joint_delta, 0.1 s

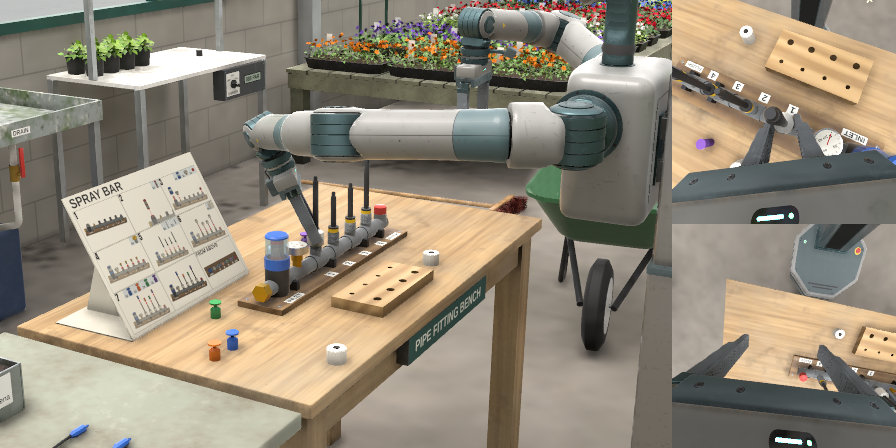R joints 106 59 -87 131 -73 97 -107, 439 -282 268, 0 0 -100, 0 100 0, 128. L joints 90 24 -102 66 118 -88 68, 651 138 99, -37 -20 -91, -48 88 0, 36. Torso joints 690. Base. Camera -354 2110 842, 41 -86 -31, -90 -44 0

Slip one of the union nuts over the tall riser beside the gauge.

R505499503496506504499500 L506409476429432390159464 T495 B500500500
